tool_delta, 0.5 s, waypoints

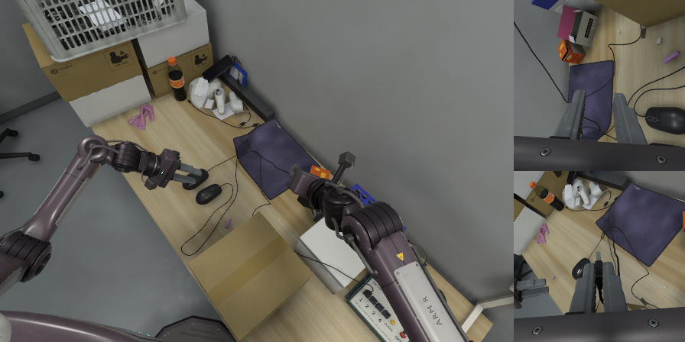R 119 637 385, -27 62 74, 88 47 -7, 7. L -168 810 472, 80 60 9, -54 77 -34, 28. Base. Camera 1080, 3 85 52, 100 -3 0

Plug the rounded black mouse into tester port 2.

R516549409486491516493 L500500500500500500500 B500500500
